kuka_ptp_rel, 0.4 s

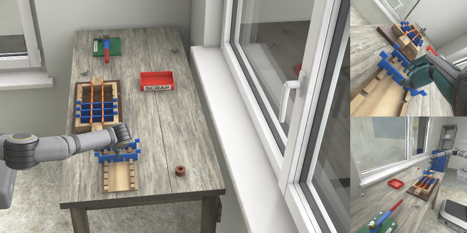R joints 44 78 71 83 -33 54 -75, 519 111 49, 0 8 -100, 1 100 8, 18, tips 12 25 105, 20 55 105, 5 55 106. Torso joints 530. Base. Camera 536 -1157 1151, 12 79 -60, 99 -14 1

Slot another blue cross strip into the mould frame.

PTP_REL {A1 -0.26, A2 0.58, A3 -0.50, A4 -0.39, A5 -0.09, A6 -0.33, A7 -0.49}
